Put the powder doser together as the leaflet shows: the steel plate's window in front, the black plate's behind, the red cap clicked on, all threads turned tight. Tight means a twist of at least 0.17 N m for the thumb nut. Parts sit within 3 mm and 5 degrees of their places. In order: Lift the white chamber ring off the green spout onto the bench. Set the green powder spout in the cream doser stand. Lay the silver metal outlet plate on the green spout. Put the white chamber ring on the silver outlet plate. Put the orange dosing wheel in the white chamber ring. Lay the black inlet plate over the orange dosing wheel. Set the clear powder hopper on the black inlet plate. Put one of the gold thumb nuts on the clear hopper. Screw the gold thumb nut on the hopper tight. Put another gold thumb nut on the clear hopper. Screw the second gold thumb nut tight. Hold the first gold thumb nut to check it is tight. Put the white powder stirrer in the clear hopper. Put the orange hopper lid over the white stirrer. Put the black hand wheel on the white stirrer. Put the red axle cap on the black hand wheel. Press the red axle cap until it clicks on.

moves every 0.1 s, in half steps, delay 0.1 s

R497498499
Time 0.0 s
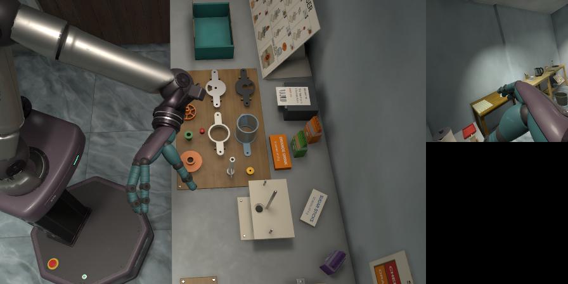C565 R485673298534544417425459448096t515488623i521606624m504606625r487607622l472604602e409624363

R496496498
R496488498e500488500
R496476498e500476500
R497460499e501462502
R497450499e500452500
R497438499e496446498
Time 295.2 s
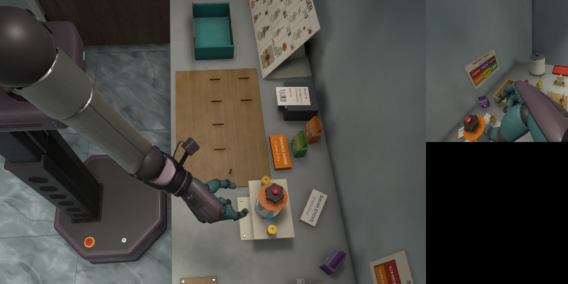C565 R521705307571564530540499408033t515514624i515580625m506543574r490540566l478540559e442592321

done
